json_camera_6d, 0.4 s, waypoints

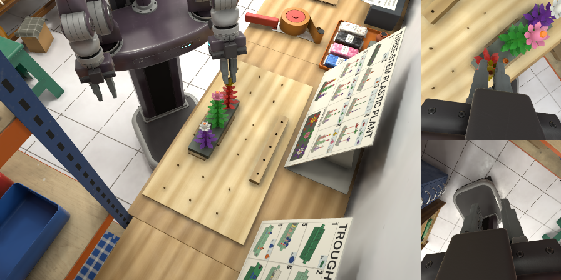R -307 -137 938, 6 62 79, -97 23 -12, 32. L 54 -181 914, 10 78 62, -97 20 -10, 12. Camera 873, -1 -50 -87
{"right": {"position": [-0.307, -0.137, 0.938], "rotation": [0.254, 0.752, -0.608, -0.965, 0.234, -0.115], "gripper": 0.032}, "left": {"position": [0.054, -0.181, 0.914], "rotation": [0.205, 0.594, -0.778, -0.974, 0.202, -0.102], "gripper": 0.012}}

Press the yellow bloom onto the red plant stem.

{"right": {"position": [-0.307, -0.137, 0.938], "rotation": [0.255, 0.752, -0.608, -0.965, 0.233, -0.116], "gripper": 0.032}, "left": {"position": [0.054, -0.181, 0.914], "rotation": [0.205, 0.594, -0.778, -0.974, 0.202, -0.102], "gripper": 0.032}}
